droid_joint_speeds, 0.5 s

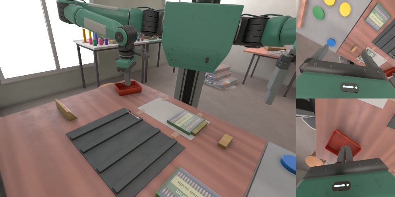R joints 103 65 -112 144 -90 81 -16, 334 -253 53, -9 -1 -100, 99 6 -9, 4. L joints 103 47 -89 97 100 -99 51, 598 257 212, 0 0 -100, 0 -100 0, 110. Torso joints 513. Camera 946 56 351, -83 -28 -49, -35 94 6

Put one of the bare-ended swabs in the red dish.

[-0.16, -0.02, -0.07, -0.02, -0.22, -0.10, 0.03, 0.94, 0.00, 0.00, 0.00, 0.00, 0.00, 0.00, 0.00, 0.00, 0.000]
